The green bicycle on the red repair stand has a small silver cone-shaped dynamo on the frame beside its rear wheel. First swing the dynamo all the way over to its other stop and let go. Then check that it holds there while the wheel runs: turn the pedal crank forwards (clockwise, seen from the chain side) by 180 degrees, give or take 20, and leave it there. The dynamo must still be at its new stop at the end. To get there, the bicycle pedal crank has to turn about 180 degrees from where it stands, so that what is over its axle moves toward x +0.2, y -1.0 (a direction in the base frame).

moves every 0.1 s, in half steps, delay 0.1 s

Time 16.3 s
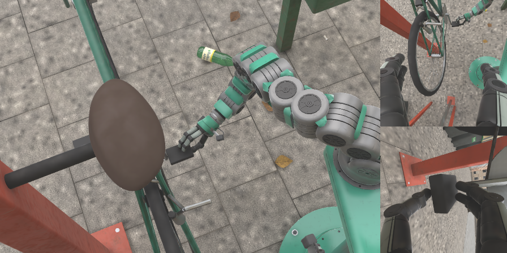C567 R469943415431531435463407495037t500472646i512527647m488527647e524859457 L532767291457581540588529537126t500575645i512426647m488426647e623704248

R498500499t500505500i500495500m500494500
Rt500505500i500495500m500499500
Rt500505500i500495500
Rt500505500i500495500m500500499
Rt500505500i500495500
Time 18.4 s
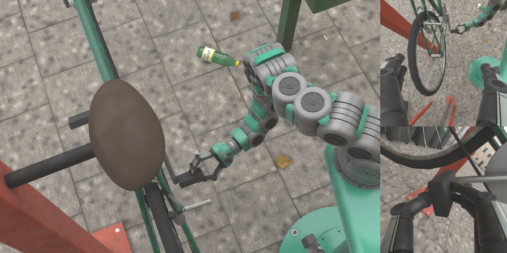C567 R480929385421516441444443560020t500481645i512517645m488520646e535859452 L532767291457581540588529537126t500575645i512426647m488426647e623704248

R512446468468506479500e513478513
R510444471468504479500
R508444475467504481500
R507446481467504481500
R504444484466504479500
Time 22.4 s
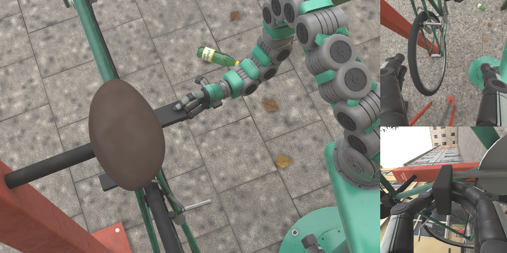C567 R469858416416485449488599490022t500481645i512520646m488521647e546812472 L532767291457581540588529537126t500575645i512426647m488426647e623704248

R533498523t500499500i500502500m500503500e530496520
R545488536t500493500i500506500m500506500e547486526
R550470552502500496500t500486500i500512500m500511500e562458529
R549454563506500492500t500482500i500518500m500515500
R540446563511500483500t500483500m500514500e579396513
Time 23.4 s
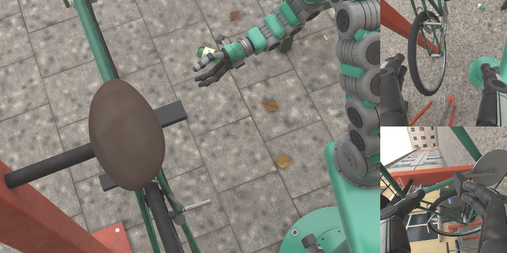C567 R486841439415511449510599504064t500459645i512541646m488540647e570775474 L532767291457581540588529537126t500575645i512426647m488426647e623704248

hold
hold
hold
hold
hold
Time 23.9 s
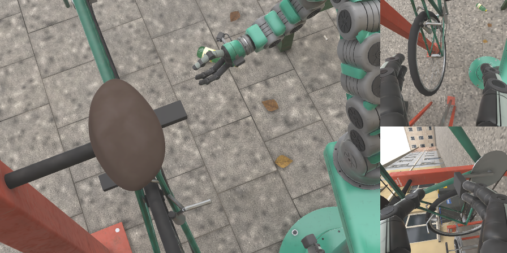C567 R486841439415511449510599504064t500459645i512541646m488540647e570775474 L532767291457581540588529537126t500575645i512426647m488426647e623704248

hold
hold
hold
hold
hold
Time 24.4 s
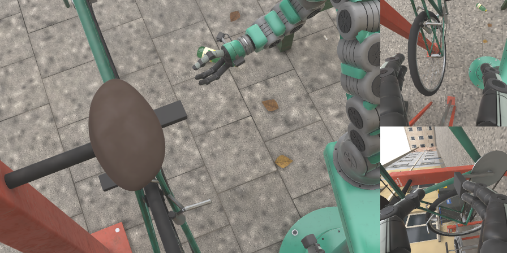C567 R485841439415511449510599504064t500459645i512541646m488540647e570775474 L532767291457581540588529537126t500575645i512426647m488426647e623704248

done
